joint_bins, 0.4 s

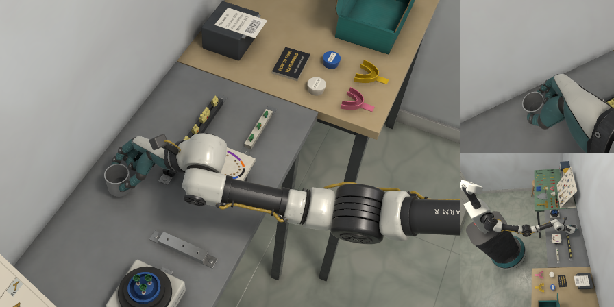R joints 55 28 44 3 -39 80, 718 -571 51, 74 19 -64, 24 -97 0, 28, tips 15 17 124, 15 77 125, 7 43 69, -10 40 62, -21 40 56. Torso joints 277. Base. Camera 610 202 1087, -10 -60 -79, -99 16 0

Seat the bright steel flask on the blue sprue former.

121 126 182 120 79 139 35 128 128 128 128 128 128 128 128 124 128 129 125 128 128 126 128 128 128 128
